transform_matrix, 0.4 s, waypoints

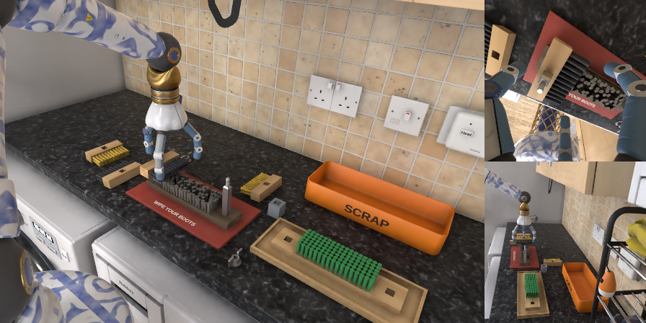R 508 193 100, 1 1 -100, 0 -100 -1, 119, tips 0 -68 147, 59 34 147, -58 34 147. Base. Camera 25 -342 526, 71 48 -51, 59 -81 6
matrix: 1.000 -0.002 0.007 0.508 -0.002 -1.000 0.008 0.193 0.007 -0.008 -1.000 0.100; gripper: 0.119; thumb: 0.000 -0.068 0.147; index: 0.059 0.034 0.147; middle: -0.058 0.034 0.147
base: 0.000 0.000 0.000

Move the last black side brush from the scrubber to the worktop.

matrix: 1.000 0.001 0.006 0.509 0.001 -1.000 0.020 0.194 0.006 -0.020 -1.000 0.081; gripper: 0.087; thumb: 0.000 -0.056 0.147; index: 0.042 0.024 0.147; middle: -0.040 0.024 0.147
